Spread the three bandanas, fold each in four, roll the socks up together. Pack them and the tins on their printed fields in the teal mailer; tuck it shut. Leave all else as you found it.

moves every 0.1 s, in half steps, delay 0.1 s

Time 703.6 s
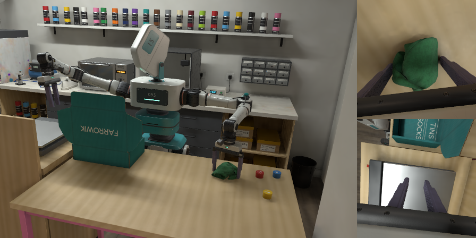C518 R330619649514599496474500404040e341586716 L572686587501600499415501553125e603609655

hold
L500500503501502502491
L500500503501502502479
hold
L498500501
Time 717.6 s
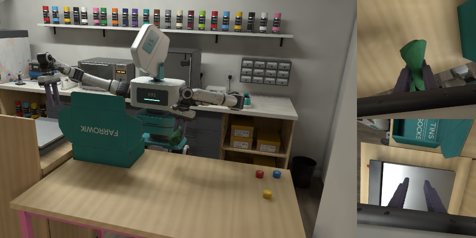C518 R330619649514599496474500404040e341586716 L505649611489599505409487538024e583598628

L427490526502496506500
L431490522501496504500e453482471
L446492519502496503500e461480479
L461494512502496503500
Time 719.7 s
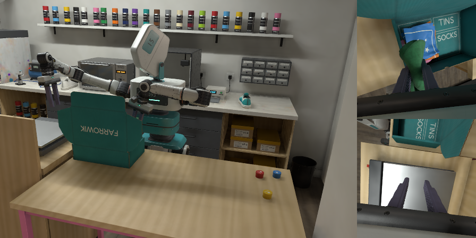C518 R330619649514599496474500404040e341586716 L443644630474596509409473531024e536590610

L402498527503498510500
L407498526503498510500
L411500525502498509500
L413504524502498509500
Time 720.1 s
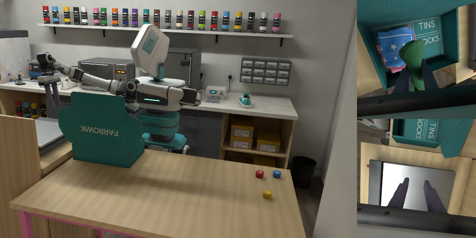C518 R330619649514599496474500404040e341586716 L422644636468594510410467529024e518588611

L416510522502500509500
L420514521500500507500
L425516520500498507500
L429518519502498506500
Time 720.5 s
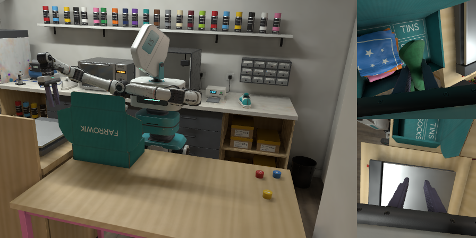C518 R330619649514599496474500404040e341586716 L404647641464593511412462528024e502590615

L433520518502500506500
L439524516500500507500
L450530513
L464536510
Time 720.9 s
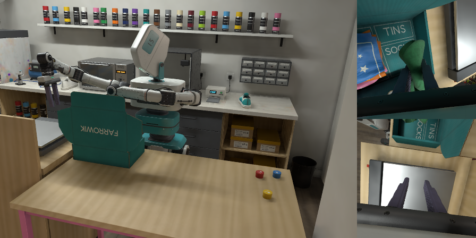C518 R330619649514599496474500404040e341586716 L390652645461591512413459527024e491594620

L476540505500500503500
L485544504
L490546503501500502500
L493548500
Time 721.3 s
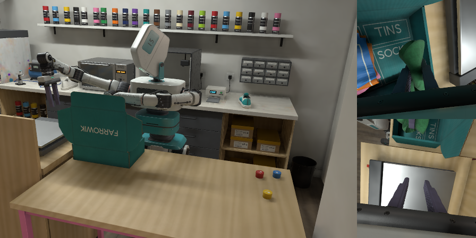C518 R330619649514599496474500404040e341586716 L385661646460591512413458527024e486599623

L494546502
L498544501
L500538500499500498500
L504534499
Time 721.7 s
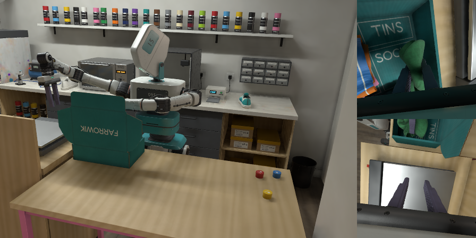C518 R330619649514599496474500404040e341586716 L384671646460591512413458527024e484604623

L508528497499500498500
L512526496498500497500
L515524496499500496500
L515520496499500496500
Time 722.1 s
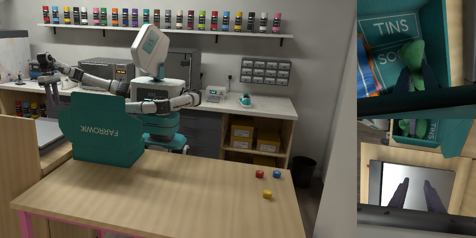C518 R330619649514599496474500404040e341586716 L386678646462592511413460528024e484607623

L516518495499500496500
L515514496498500494500
L512512496498500494500
L510508497
